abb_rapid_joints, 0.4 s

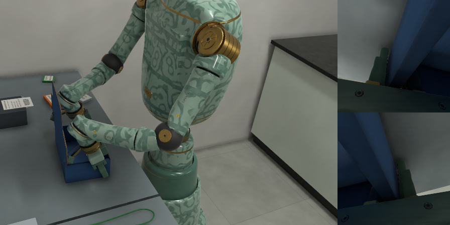R joints 28 8 -43 76 85 -136 97, 348 -96 20, -36 -2 -93, -8 -100 5, 14. L joints 35 16 -54 76 92 -129 88, 357 134 21, -36 7 -93, -6 -100 -5, 19. Torso joints 400. Base. Camera 731 1132 945, -44 -73 -52, -88 45 12
T_ROB_R: MoveAbsJ [28.2,7.6,-42.8,75.9,85.0,-135.8,96.5], vmax, fine, tool0;
T_ROB_R: g_MoveTo 13.7;
T_ROB_L: MoveAbsJ [35.2,16.0,-54.5,76.1,92.2,-128.8,87.9], vmax, fine, tool0;
T_ROB_L: g_MoveTo 18.7;
Set_torso [399.8];
Set_base [0.0,0.0,0.0];

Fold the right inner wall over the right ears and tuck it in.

T_ROB_R: MoveAbsJ [28.9,6.7,-42.3,70.4,84.8,-134.2,93.3], vmax, fine, tool0;
T_ROB_R: g_MoveTo 13.2;
T_ROB_L: MoveAbsJ [35.7,14.7,-54.7,72.2,93.5,-129.5,86.8], vmax, fine, tool0;
Set_torso [398.3];
